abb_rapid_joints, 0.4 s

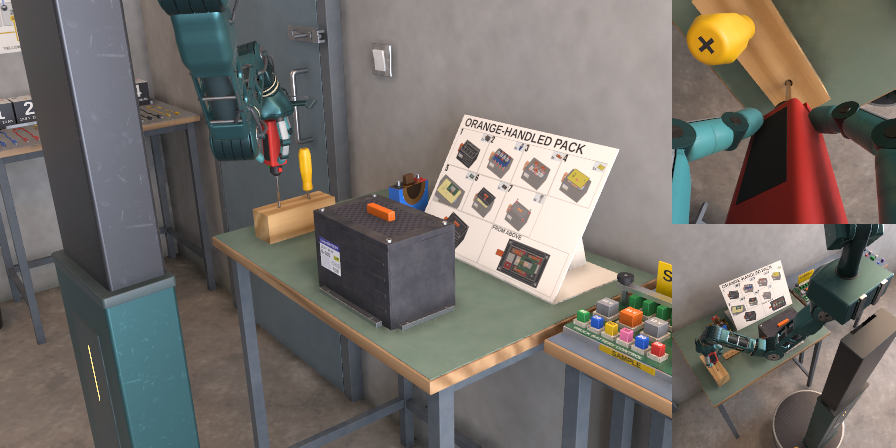R joints -51 27 95 -16 -85 -156, 413 365 195, -1 2 -100, -92 -40 0, 42, tips 0 -26 151, 25 14 151, -28 16 152. Torso joints 822. Base. Camera -437 -1043 630, 55 76 -35, 80 -60 -7
MoveAbsJ [-50.8,26.9,94.8,-16.1,-84.7,-156.2], vmax, fine, tool0;
g_MoveTo 41.6;
Set_thumb [0.0,-26.3,151.1];
Set_index [25.0,14.4,150.6];
Set_middle [-27.8,16.1,151.5];
Set_torso [822.1];
Set_base [0.0,0.0,0.0];

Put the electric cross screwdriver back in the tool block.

MoveAbsJ [-50.8,24.1,88.6,-16.6,-75.9,-153.5], vmax, fine, tool0;
g_MoveTo 26.6;
Set_thumb [0.0,0.7,137.7];
Set_index [-13.0,-1.6,126.6];
Set_middle [12.2,-6.0,125.4];
